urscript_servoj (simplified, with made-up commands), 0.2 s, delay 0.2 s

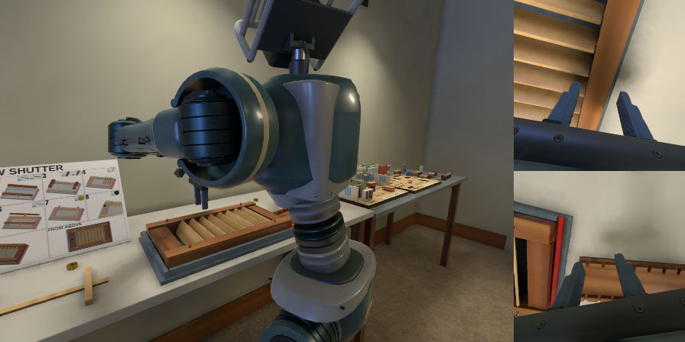R joints 71 84 -75 117 -94 87 23, 362 -391 145, 0 0 -100, 17 -98 0, 41. L joints 86 0 -98 75 -92 81 -31, 455 -75 99, 1 -1 -100, 96 -27 1, 50. Torso joints 425. Base. Camera -225 480 388, 59 -78 -19, -80 -60 0
right: servoj([1.2361, 1.4723, -1.3072, 2.0459, -1.6345, 1.5243, 0.3962])
right: rq_move(160)
left: servoj([1.4958, -0.0022, -1.7090, 1.3021, -1.6092, 1.4057, -0.5356])
left: rq_move(139)
set_torso([0.425])
set_base([0.000, 0.000, 0.0000])

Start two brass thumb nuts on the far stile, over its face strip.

right: servoj([1.1967, 1.2798, -1.3209, 1.6537, -1.6920, 1.4729, 0.0246])
left: servoj([1.5251, 0.2381, -1.7047, 1.4667, -1.6072, 1.4183, -0.2794])
set_base([0.000, 0.000, -0.0001])
